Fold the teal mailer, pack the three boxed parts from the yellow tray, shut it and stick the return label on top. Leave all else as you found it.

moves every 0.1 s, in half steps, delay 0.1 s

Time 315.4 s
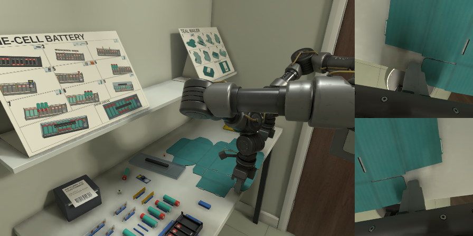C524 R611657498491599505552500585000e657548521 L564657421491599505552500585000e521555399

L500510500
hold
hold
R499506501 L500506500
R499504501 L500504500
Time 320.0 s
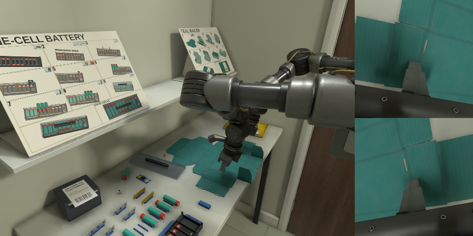C524 R581650498472596505552511585000e648548516 L550650447483596522553490584000e521550401

R415526553508500512500 L409526550508498512500
R438532536 L435532536
R467530519 L469530520
R489522506501502501500 L491522508
R514510496501506501500 L506510505500506500500
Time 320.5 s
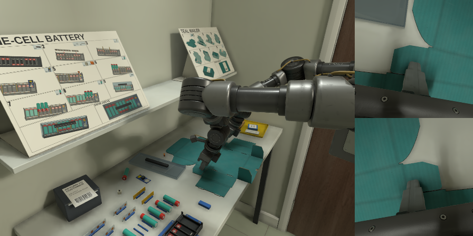C524 R565656509466594509552510585000e640556508 L533656457476594526552490585000e520554398

R528510493500512500500e513498512 L509510508500512500500
R545510489499518499500e522492520 L515510513500518500500
R555510487499522499500 L518510516501522499500
R560510484497524497500 L521510519500524497500
R560512484497522497500 L522510520500524497500
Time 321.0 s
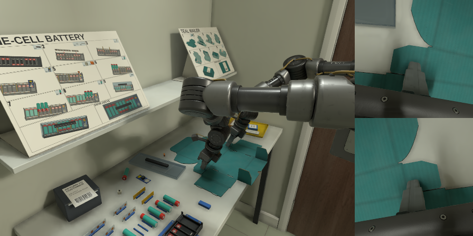C524 R573656506466593515562511577000e644555512 L535656458479593529563490577000e520554398

R553512486497520497500 L521510519500520497500
R545512486498516496500 L519512515501516499500
R529512491498510496500 L515510511501510499500
hold
R507510498
